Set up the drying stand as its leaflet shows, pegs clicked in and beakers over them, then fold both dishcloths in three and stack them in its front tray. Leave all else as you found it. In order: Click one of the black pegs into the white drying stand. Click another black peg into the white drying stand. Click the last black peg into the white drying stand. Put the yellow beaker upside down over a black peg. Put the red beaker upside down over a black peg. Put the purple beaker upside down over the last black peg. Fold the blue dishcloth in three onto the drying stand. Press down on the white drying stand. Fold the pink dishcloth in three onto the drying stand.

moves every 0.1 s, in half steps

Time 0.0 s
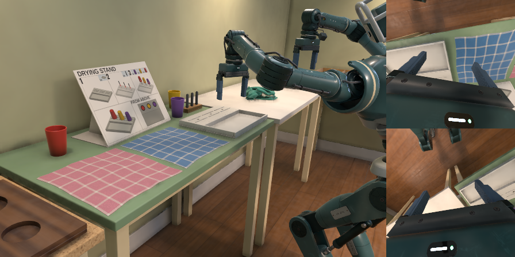C518 R621546598499600500417500444110e689504630 L539570550501600500417501444110e558535480

hold
R500494500 L500494500
R500482500e500482500 L500482500e500482500
R500466500e500464500 L500466500e500464500
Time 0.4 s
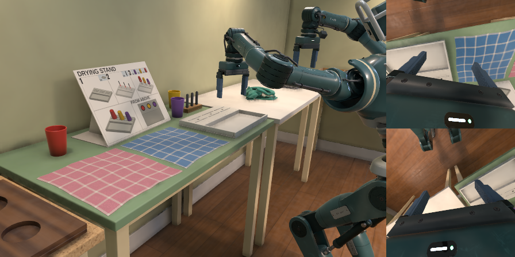C518 R621545598500600500417500444110e689502630 L539568550501600500417501444110e558533480

R500454500e500456500 L500454500e500454500
R500448500e499454498 L500448500e501454502
R500452500e499456498 L500452500e501456502
R500458500e500458500 L500458500e500460500
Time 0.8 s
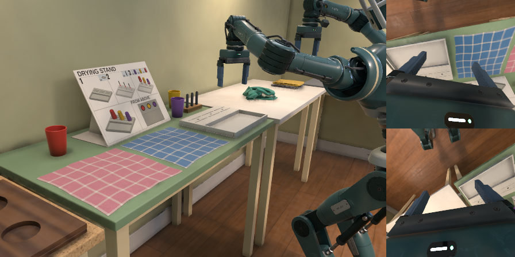C518 R621534598499600500417500444110e689492630 L539557550501600500417501444110e558523480

R500462500e500460500 L500460500e500460500
R500468500e501462502 L500468500e499462498
R500482500e499474504 L500482500e501474497
hold
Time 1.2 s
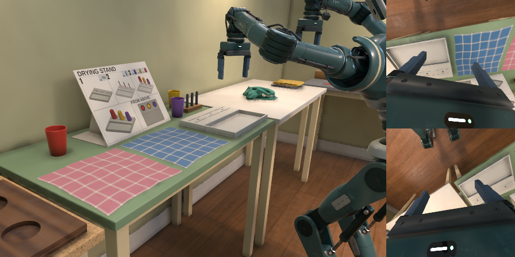C518 R621527598499600500417500444110e689485630 L539550550501600500417501444110e558515480

hold
hold
hold
hold
hold
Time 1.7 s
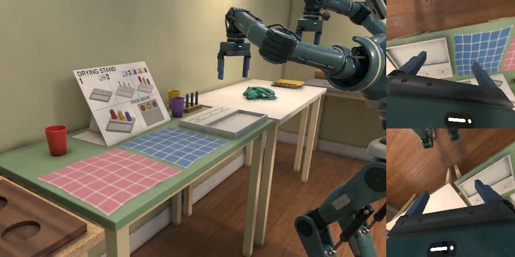C518 R621527598499600500417500444110e688485630 L539551550501600500417501444110e558516480

L499500504503502501500
L495502510506502504500
L493502517508504510500
L491500522511506513500
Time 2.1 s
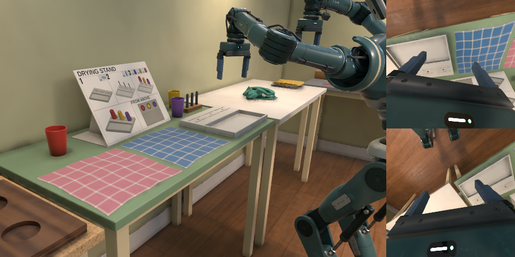C518 R621527598499600500417500444110e688485630 L539551552497600504416500446110e558516480

L489500529515508514500
L487498534519510517500
L483496542522510520500
L483494548525512523500
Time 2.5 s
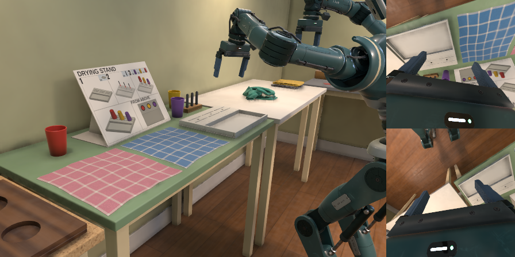C518 R621527598499600500417500444110e688485630 L536550560486597518413496451110e559517479

L483490553527512527500
L484486557529510528500
L485486559533508526500
L486488560537506525500
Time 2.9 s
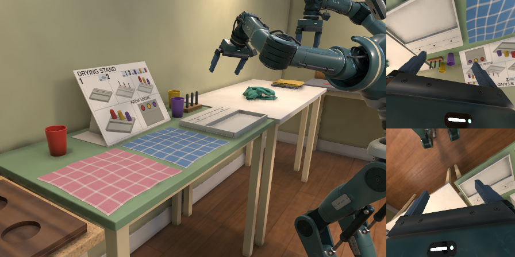C518 R621527598499600500417500444110e688485630 L532548572469587539411488456110e559520478

L487488560540504522500
L494490560543502519500
L499492558548502515500
L509492556550504510500
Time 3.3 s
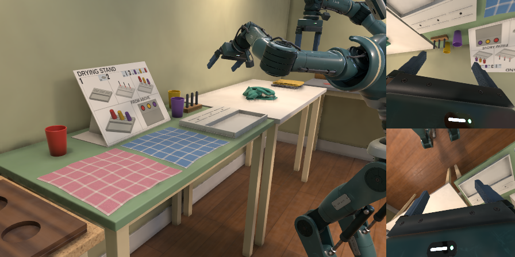C518 R621527598499600500417500444110e688485630 L531546583460568561412489455110e559525476

L523490553551508505500
L539484550551514505500
L555474546548524510500
L565460540543532521500
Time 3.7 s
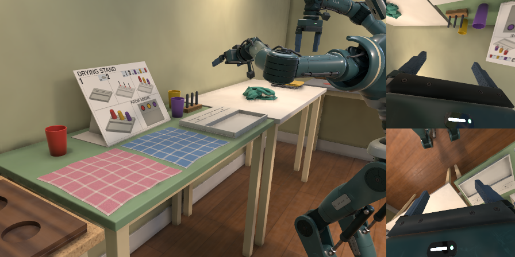C518 R621527598499600500417500444110e688485630 L539542596465534587407501462110e561530473

L571448532536536534500
L572442523528536549500
L572440517522534560500
L575444514516532569500
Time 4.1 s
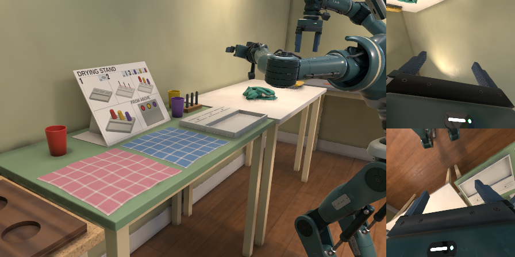C518 R621527598499600500417500444110e688485630 L554530601484505599405474486110e561531472

L582452509515532571500
L586466503513534572500
L589480498509534573500
L589494494507532574500
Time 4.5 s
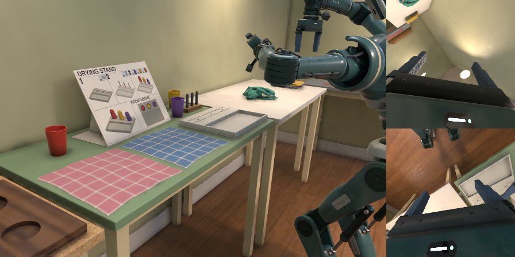C518 R621527598500600500417500444110e688485630 L573522602510494599430428502110e561530473

L585508489507532572500
L579522484504532571500
L570534483500528570500
L560542483497526569500
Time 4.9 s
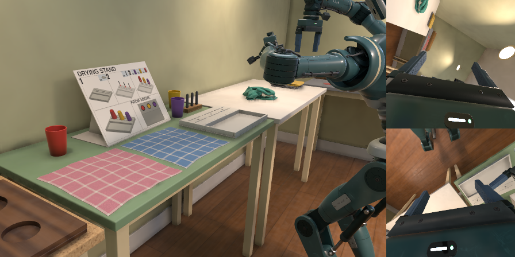C518 R621527598500600500417500444110e688485630 L590527599534503594479403511110e561530473

L549548482496524567500
L536554481495524568500
L525558480491522571500
L510560480488522572500
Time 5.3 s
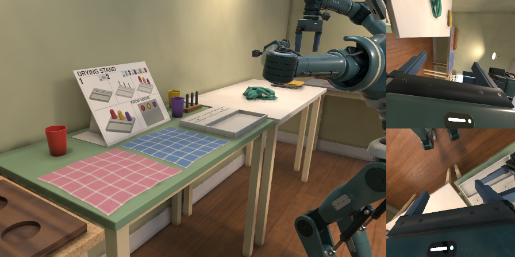C518 R621527598499600500417500444110e688485630 L598538595543527586533406513110e560529474

L490558478484520574500e497484510
L471550478481516571500e497480510
L460538478479512565500e498476511
L452528479478508557500e497474510
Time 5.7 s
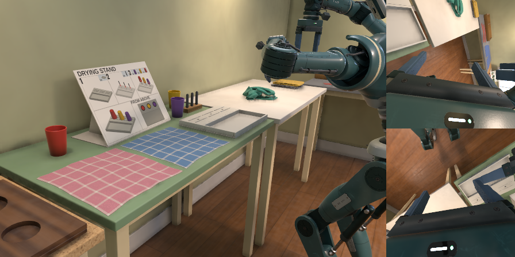C518 R621527598499600500417500444110e688484630 L593549590531559575577438516110e559525476

L448516478480506550500
L448510480480502545500
L451504481483500540500
L453498483486500537500
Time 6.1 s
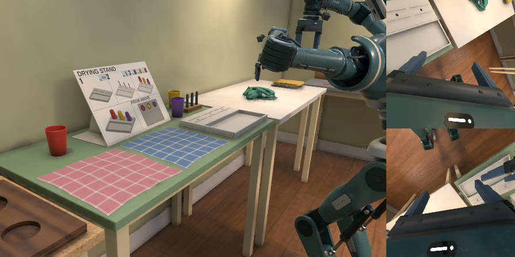C518 R621527598500600500417500444110e688485630 L583552586512575566593468520110e559521478

L456496484488498532500
L461494486489496527500
L468492488490496520500
L475492490493498515500
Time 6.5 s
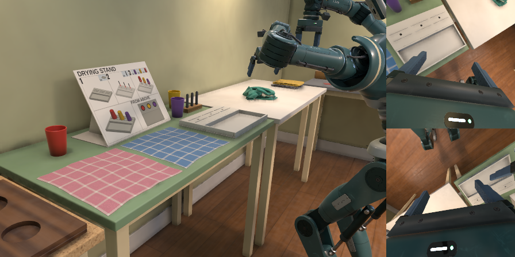C518 R621527598499600500417500444110e688485630 L574551582492581558597493524110e559518479

L482496492494498513500
L490498495
L496498499499500503500
hold
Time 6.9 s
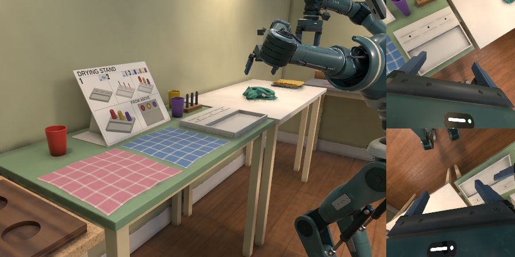C518 R621527598499600500417500444110e688485630 L571550581486582556597500524110e559517479

hold
R507506508501514502497
R514514516503532503491
R521518522506546506500
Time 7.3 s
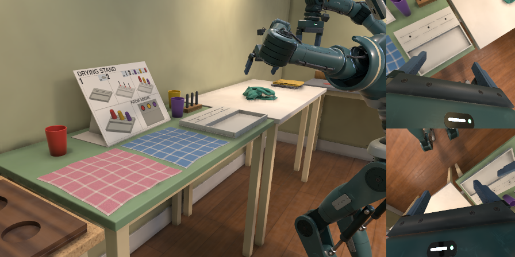C518 R622529600498600501411499454101e691484631 L571550581486582556597500524110e559517479

R523522528505556509494
R526524531505562509500
R529524532505564509494e546484505
R528522530503564509500e547482502
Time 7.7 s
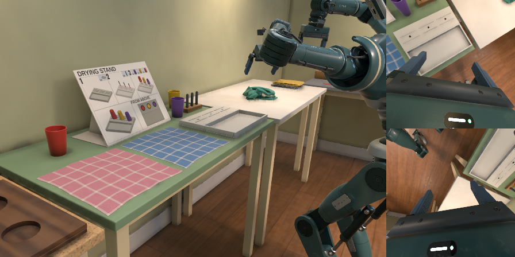C518 R628534606494600507400494497089e700482634 L571550581487582556597500524110e559517479

R528522530504562511493
R529524532502562512500
R530524532500564513494
R530524532500564513500
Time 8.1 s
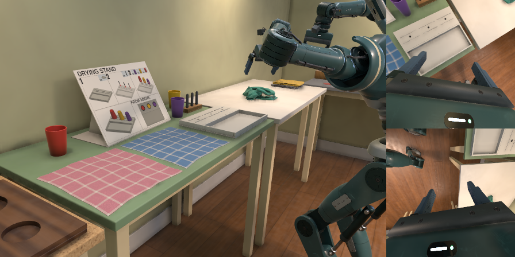C518 R634539613489599513411485543076e710480635 L571550581486582556597500524110e559517479

R529524532500564513494
R529524532498564513500e539490497
R530524532499564515493
R530524532497564516500
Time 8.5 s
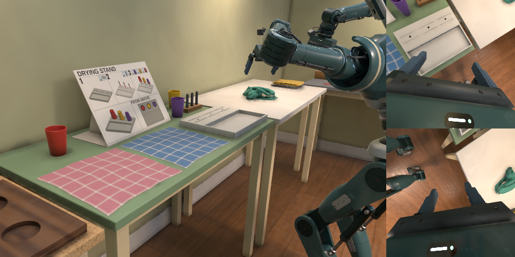C518 R640544620487598517438478575066e719478635 L571550581486582556597500524110e559517479

R531526533495562517493
R531526533495562517500
R530526532495562517494
R530526532493562517500e537502497
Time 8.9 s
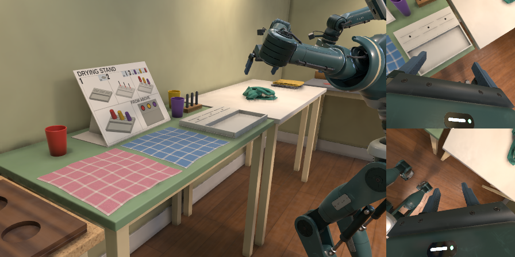C518 R647550628483596521488476596050e727480636 L571550581486582556597500524110e559517479

R531526533492562518493e539502497
R531524533492562518500
R531526533490562520493
R531526533490562520500
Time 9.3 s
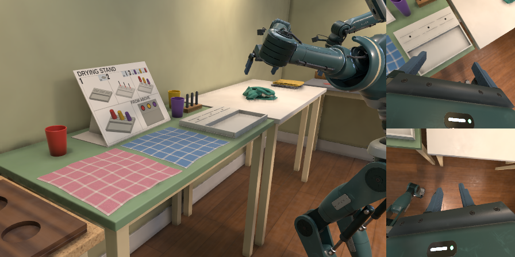C518 R653555634480595523530483594039e736481636 L571550581486582556597500524110e559517479

R530526532488560519496e543536514
R527522527489552517500e541546519
R523518522492540513500e535546519
R513510512496524508500e519528512
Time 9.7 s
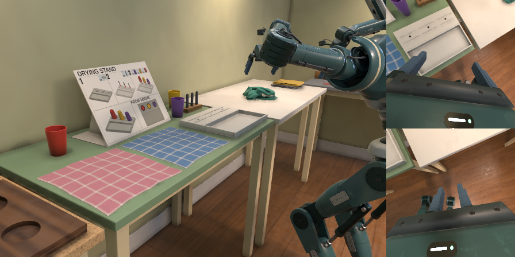C518 R659560641477594524567498574032e745490639 L571550581486582556597500524110e559517479

hold
hold
hold
hold
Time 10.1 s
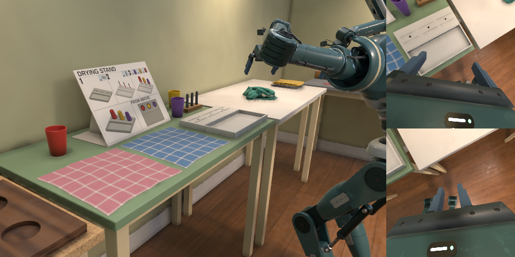C518 R660561641476594525572500569032e746491640 L571550581486582556597500524110e559517479

B502503502
B506507507
B511512512
B516517517
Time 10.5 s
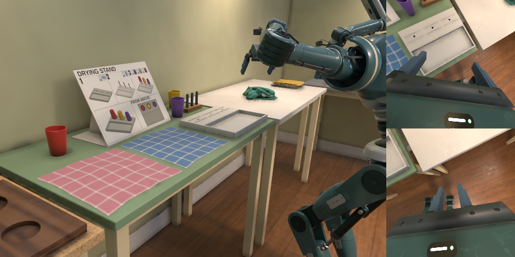C518 R653561642476594524570500571032e740491642 L565550579485582555596500527110e556517477

R498500501 B519522521
B522526525
B525530528
B528533531
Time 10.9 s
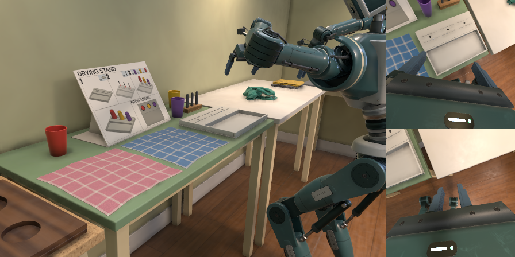C518 R629561640474594522564500577032e718491647 L546550571481582554594500534110e546517470

B530535533
B531536534
B532537535
B532538536
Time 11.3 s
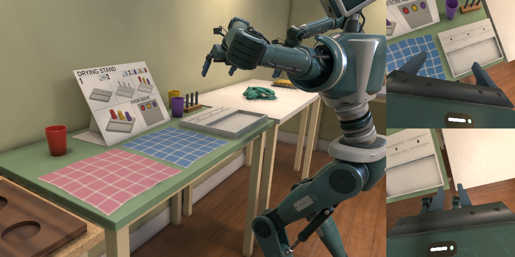C518 R601561637472594520557500582032e685491652 L525550561476582552590500543110e533517458

B532538536
B531537535
L502500499 B529534533
B527532530
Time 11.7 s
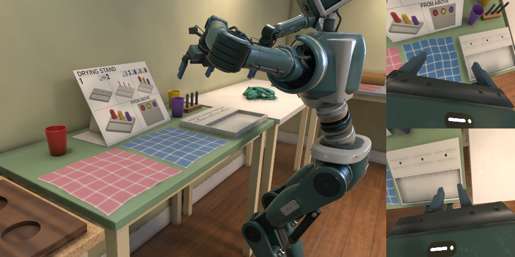C518 R566561629470594516547500588032e652491654 L500550544470582549585499553110e521518444

B525529527
B522525524
B518520520
B514516515
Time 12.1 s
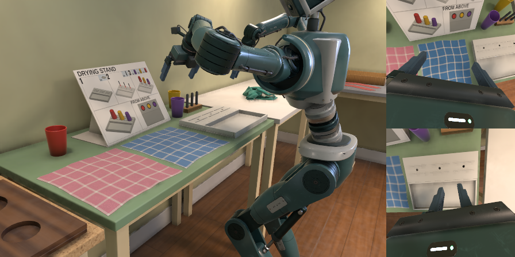C518 R548561623469594514541500591032e628491653 L487550534467582547581499558110e513518434

B509511511
B505506506
hold
hold
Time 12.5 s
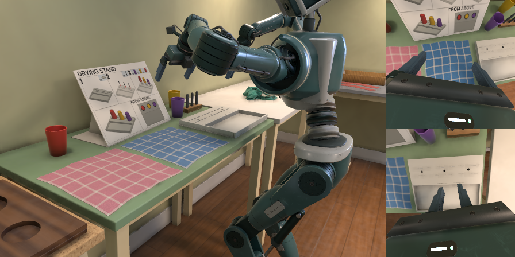C518 R542561620469594514540500592032e622491652 L483550530466582546580499560110e511518431

hold
hold
hold
R481508513
R461518527
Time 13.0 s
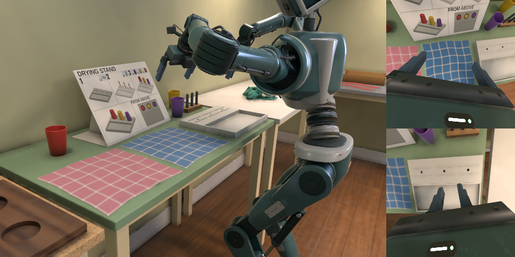C518 R541561621468594514540500592032e621492652 L484550530466582546580500560110e512518431

R441526538
R430530546
R423532551e442516497
R419534552e441516496
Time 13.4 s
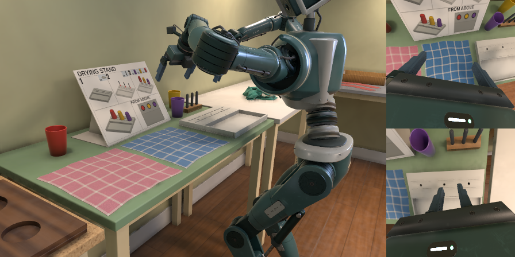C518 R527568631469594514540500592032e610495652 L483550530466582546580500560110e511518431

R419532552
R419534552
R419534552
R419532552
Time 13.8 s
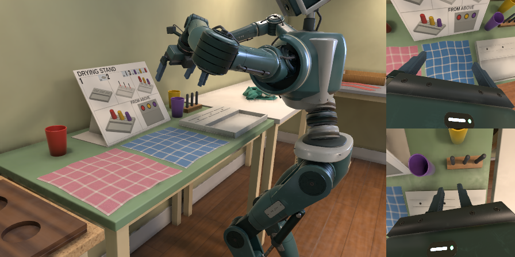C518 R511574641469594513539500592032e596501651 L483550530466582546580500560110e511517431

R423530551
R429528545
R444522535
R462516524
